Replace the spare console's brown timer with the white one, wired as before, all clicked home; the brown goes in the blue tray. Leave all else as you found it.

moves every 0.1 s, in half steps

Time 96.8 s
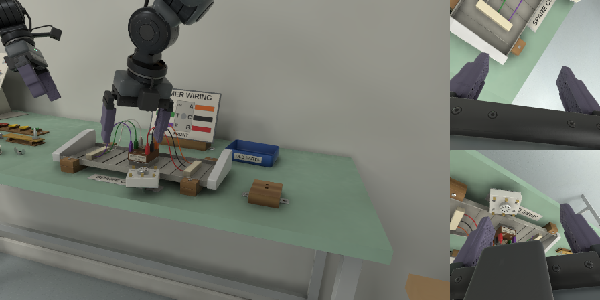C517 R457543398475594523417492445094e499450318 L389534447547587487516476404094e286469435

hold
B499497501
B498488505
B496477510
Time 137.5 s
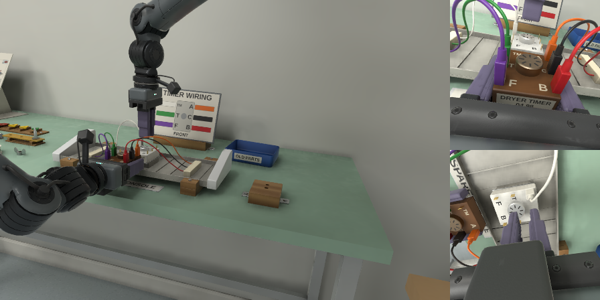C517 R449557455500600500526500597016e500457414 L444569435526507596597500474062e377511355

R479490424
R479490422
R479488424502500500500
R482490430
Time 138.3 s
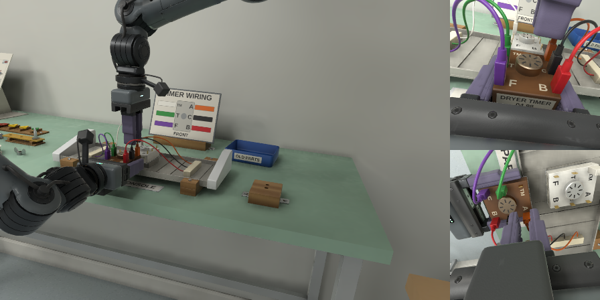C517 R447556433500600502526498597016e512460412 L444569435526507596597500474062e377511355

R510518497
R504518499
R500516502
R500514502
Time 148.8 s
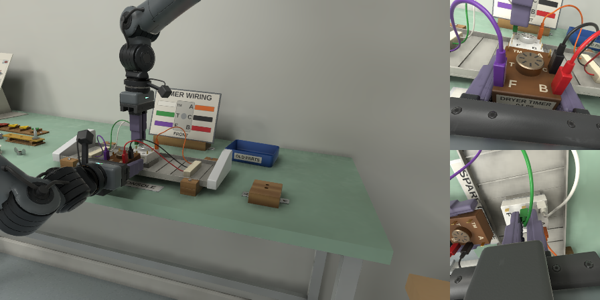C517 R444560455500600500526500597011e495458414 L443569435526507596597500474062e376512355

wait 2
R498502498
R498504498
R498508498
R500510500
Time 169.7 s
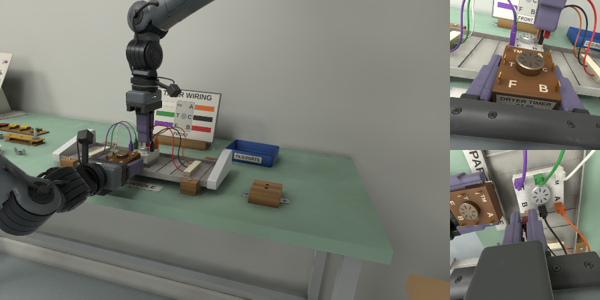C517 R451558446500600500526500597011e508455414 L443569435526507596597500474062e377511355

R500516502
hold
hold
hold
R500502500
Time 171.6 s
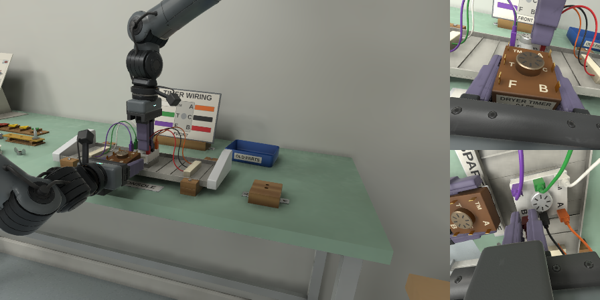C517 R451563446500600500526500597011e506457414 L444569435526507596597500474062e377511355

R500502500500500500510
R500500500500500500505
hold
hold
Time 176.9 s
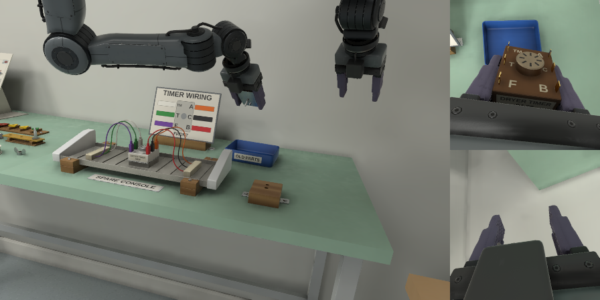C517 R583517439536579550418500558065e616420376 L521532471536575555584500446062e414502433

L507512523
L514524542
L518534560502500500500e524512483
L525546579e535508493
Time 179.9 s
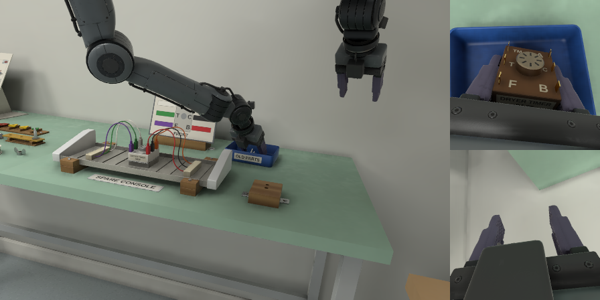C517 R584517439536579550418500558065e616420376 L531578500536574556584500446062e437505428

L500508500
L502508500
L502508500
L500512498
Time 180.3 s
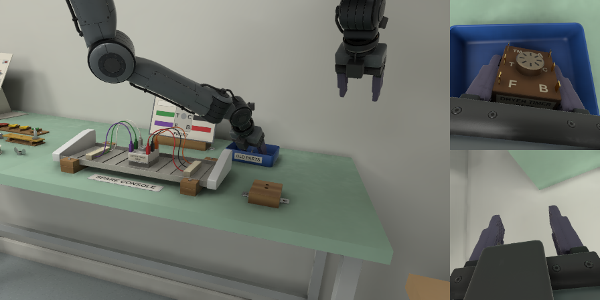C517 R584517439536579550418500558065e616420376 L531578500536574557584500446062e437505428

L498500498
hold
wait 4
L500500500500500500514
hold
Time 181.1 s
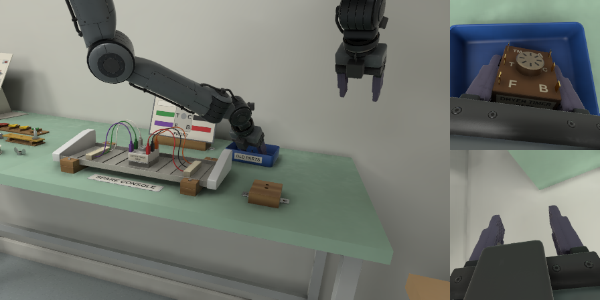C517 R584517439536579550418500558065e616420376 L531578500536574556584500446062e437505428

hold
hold
hold
hold
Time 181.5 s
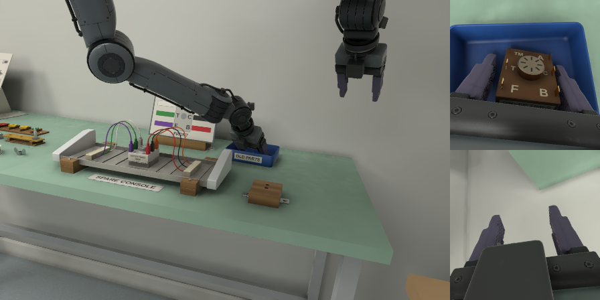C517 R584517439536579550418500558065e616420376 L531578500536574556584500446076e437505428

L497496496
L495486493
L492474489
L490462485
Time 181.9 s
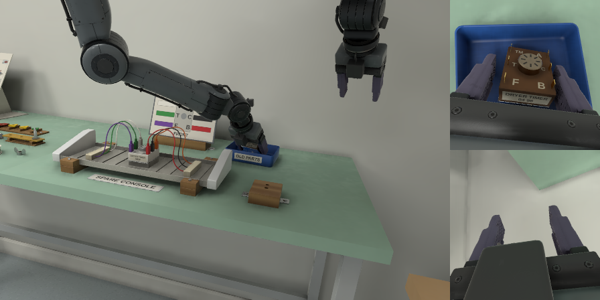C517 R584517439536579550418500558065e616420376 L530574498536574556584500446076e434505428

L489454481
L487452482
L487442480
L484426472e463502493
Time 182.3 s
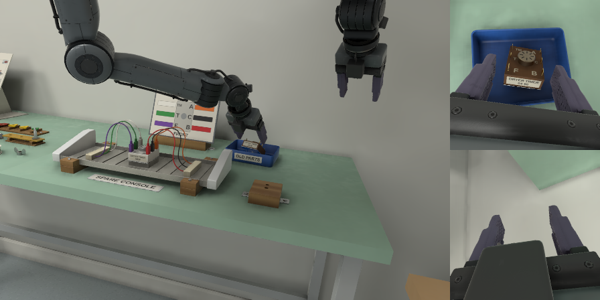C517 R584517439536579550418500558065e616420376 L527561493536574556584500446076e426506427

L479414469e460502491
L477408467e462498499
L479410469e466494505
L482420472e475494506
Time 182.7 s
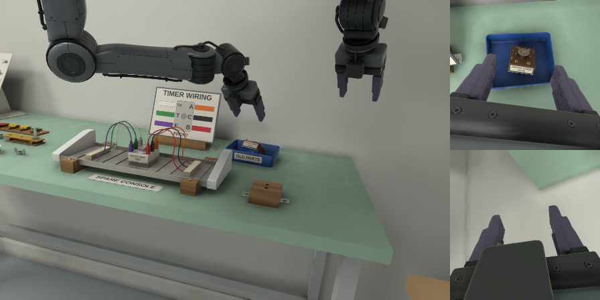C517 R583517439536579550418500558065e616420376 L522541486537574556584500446076e417506427

L487438478
L492460485
L495478493
L497492496
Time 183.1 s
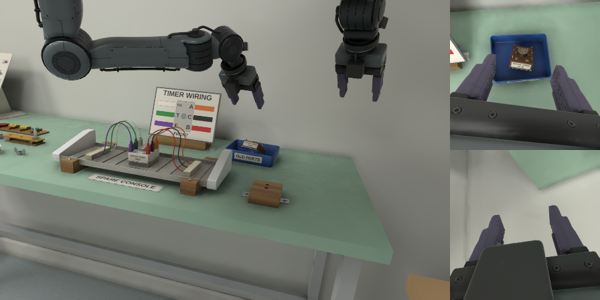C517 R584517439536579550418500558065e616420376 L520534483536574556584500446076e414505428

hold
hold
hold
hold
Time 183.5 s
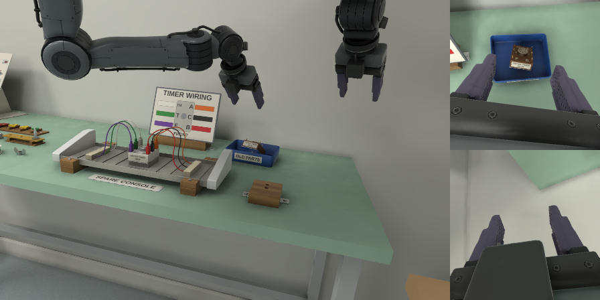C517 R584517439536579550418500558065e616420376 L520534483536574556584500446076e414505428

hold
hold
hold
hold
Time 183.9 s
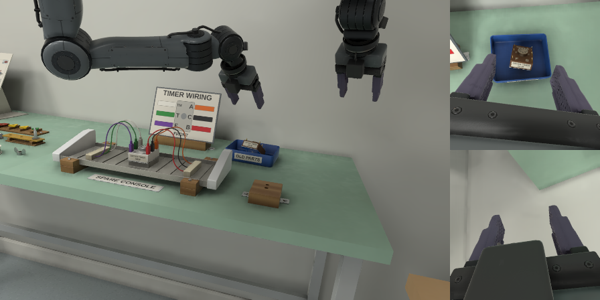C517 R584517439536579550418500558065e616420376 L520534483536574556584500446076e414505428

done
